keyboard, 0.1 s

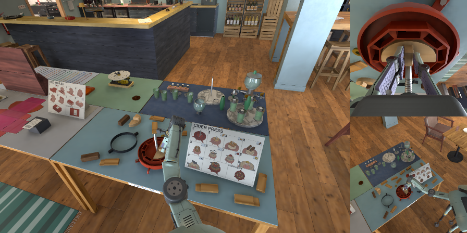R -102 850 768, -36 93 12, -31 0 -95, 18. Base. Camera 952, -2 62 79, 100 4 0

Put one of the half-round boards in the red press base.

> z12
